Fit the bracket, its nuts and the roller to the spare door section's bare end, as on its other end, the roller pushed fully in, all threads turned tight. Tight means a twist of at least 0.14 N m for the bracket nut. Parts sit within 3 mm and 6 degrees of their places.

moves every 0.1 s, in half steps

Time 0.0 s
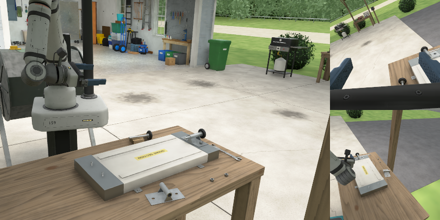C518 R442554525579507560556530423110e386478547

hold
B503500505
B510500517
B519501537
R503502498 B527501557
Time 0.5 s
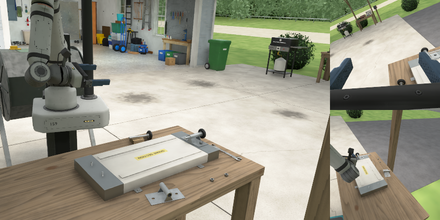C518 R447554522577507564559530425110e389478543

B534502574
R501500502 B538503586
B540505593
B538506592
B532506582
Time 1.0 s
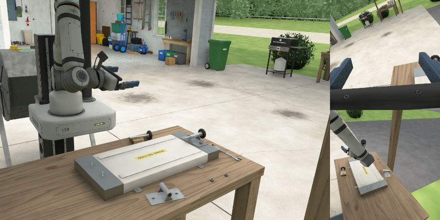C518 R471554524559507581576530442110e409478530

B525509560
B515512530
R500500500
R493498499
hold
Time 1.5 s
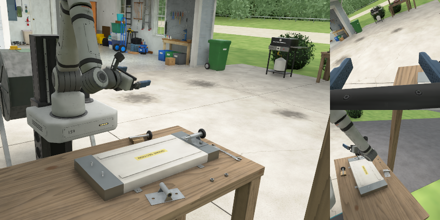C518 R478554527551507586581530449110e419478526

hold
hold
hold
hold
hold
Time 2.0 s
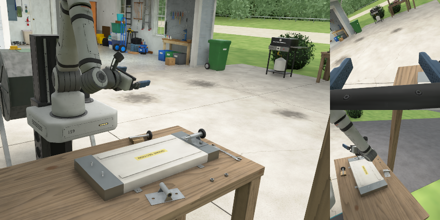C518 R478554527552507585581530449110e418479527

R501504497494496501500 B500500500
R500510496485490502497
R501516493473480501500
R502524487462474501497
R501530481453468501500
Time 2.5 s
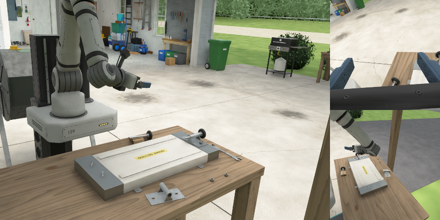C518 R478559524538527588588519456105e420478528

R501532477451462502497
R502532474449460503500
R502534471448458501500
R501534472448458501500
R501534470451456502495
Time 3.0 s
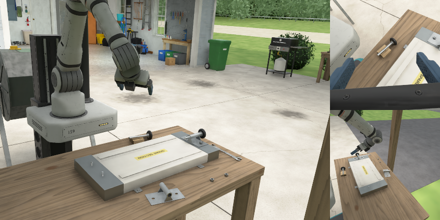C518 R479568517506567574599507486098e424478531

R502532467452454504500
R503532464452452504497
R503530464455448505500
R505530463457446505497
R507530459458444507500
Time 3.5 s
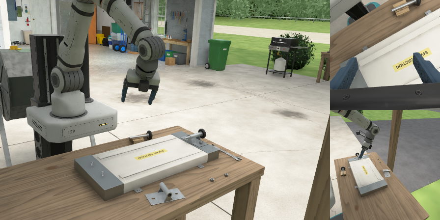C518 R480576507476590536595514529091e430478536

R506530458458442507497
R506530458461438508500
R508530457465436511496
R511530455467432514500
R513528454468428516496
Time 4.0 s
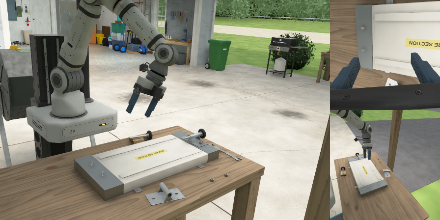C518 R482584497462592490567535566084e437480541

R515530453469422518500
R517530452470418521496
R520532450474416524500
R525536450481412527495
R527538450484410529500
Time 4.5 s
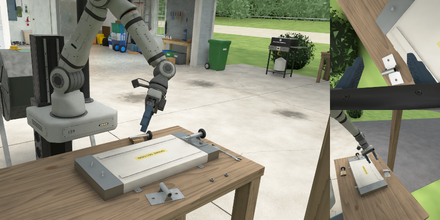C518 R488592483472576441498561579071e443482543

R528540452487410530495
R530544456491410533500
R531548457495410532495
R531552457499410535500
R529554458502412536495
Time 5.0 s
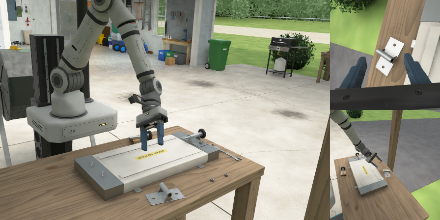C518 R498605470512568428421551535057e447486537

R529556461502412536500
R528558464502412536495
R521554468502420536500
R514548472500430532500
R506534478499450523500
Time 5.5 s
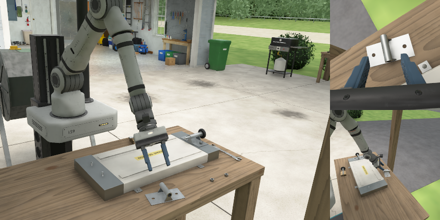C518 R505618462534575444406524475051e448493523

R502522487501470513500
R502510495501484506500
R500504496499492503500
hold
R500500500500500500500
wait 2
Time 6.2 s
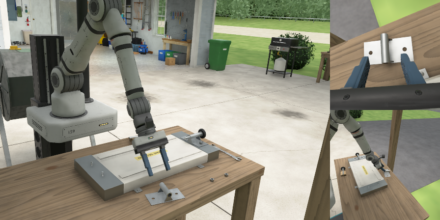C518 R505621460537578449410517460051e448495519

R501504497500502500497
R503510494
R509518491499502498494
R509522488499502498494
R508520489
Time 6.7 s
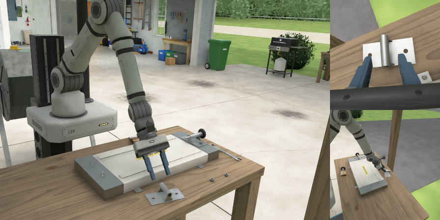C518 R507624458537577449409518461042e451498517

R507514492
R504506495499500498500
hold
R498500501
hold
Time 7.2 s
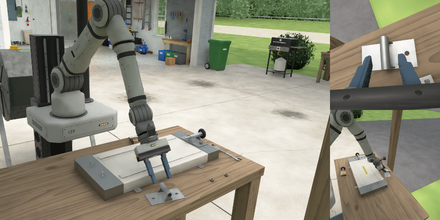C518 R508626457537577448410518461042e452500516

R500500500
R501504497
R504508495500500500496
R508516489
R510522485500500500496
R511526483
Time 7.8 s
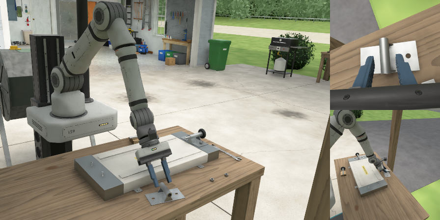C518 R509629455537577448410518461035e454503513

R512526484
R509518488
R505512493
R503504496
hold
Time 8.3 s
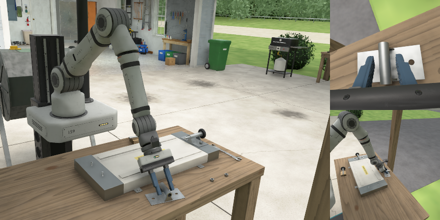C518 R511634452537577448410518461035e456507511

hold
R500500500500500500475
hold
hold
hold
hold
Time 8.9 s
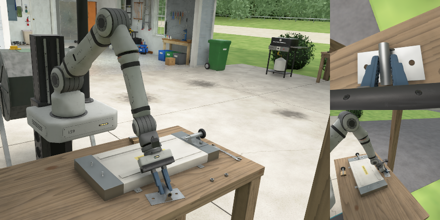C518 R511634452537577448410518461018e457507510

hold
hold
hold
R498490501500502500500
R498478501499504498500
R495454503497510495500
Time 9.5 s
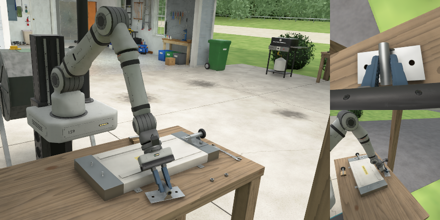C518 R511632452537577448409518463017e456506511

R485434506497522490500
R468414516497536486500
R449408524496550481500
R428416535497560483500
R411432545499564487500
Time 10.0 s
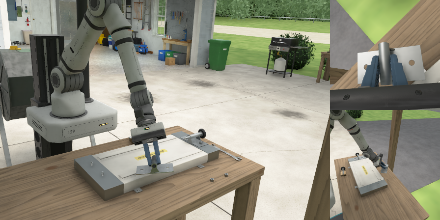C518 R498610458522571433405532502017e447491524

R397454550501566493500
R390476557505568497500
R387502561509568504500
R393522559512568509500
R408538553514562513500
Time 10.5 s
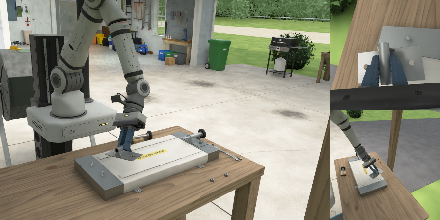C518 R470609473481576437423528558017e442484534

R429542544514554513500
R453534531512538509500
R474524519507524505500
R487512510504512503500
R493506504501506502500
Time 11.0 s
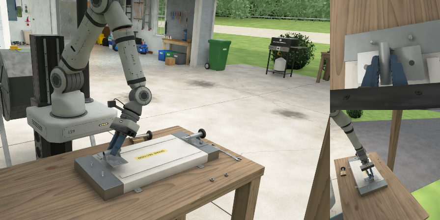C518 R461616479462578451439519577017e447488531

hold
hold
hold
R495498498
R489500492
R478502485
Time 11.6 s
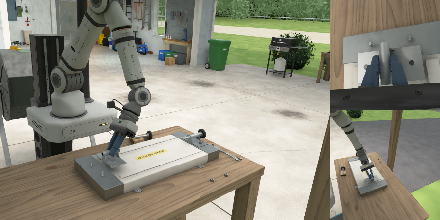C518 R459617478461578451440519578017e447488530

R469502478499500503500
R463504475
R463506475
R469506481
R477504488
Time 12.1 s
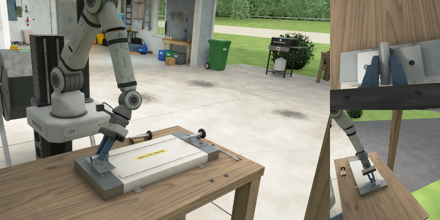C518 R451618472460578451440518578017e443489525

R487504493
hold
R499502498
R500500500
hold
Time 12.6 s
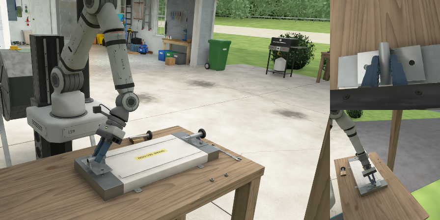C518 R449619471460577451440518578017e443489524

hold
hold
R500500500
R500504500
R500506500
R501508502
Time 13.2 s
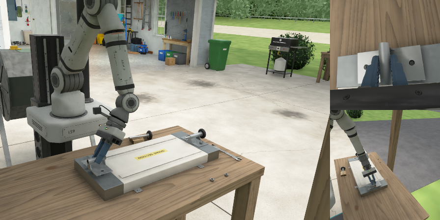C518 R449620471460577451440519578017e444490523

R501510502
R500510500
R500510500
R498508501
R498508501
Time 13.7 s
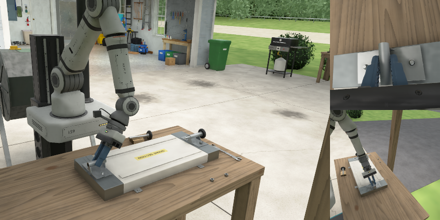C518 R449623471460577451440519578017e446492522

R500508500
R500508500
R501506502
R500498500
hold
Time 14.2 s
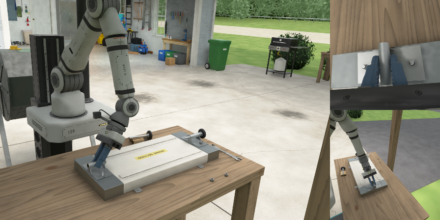C518 R449624471460577451440519578017e446492521

hold
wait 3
R500500500500500500517
hold
hold
hold
